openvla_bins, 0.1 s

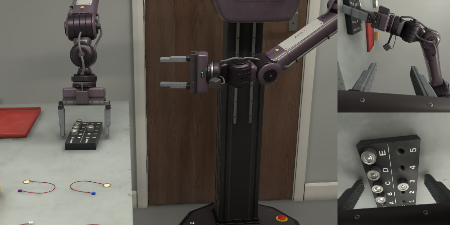R -229 53 1436, 0 100 7, 100 0 0, 110. L -12 -114 1473, -100 -2 9, -1 -95 -32, 60. Camera 533, -1 -95 -32

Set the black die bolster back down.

128 126 127 128 128 128 255 128 128 128 128 128 128 139
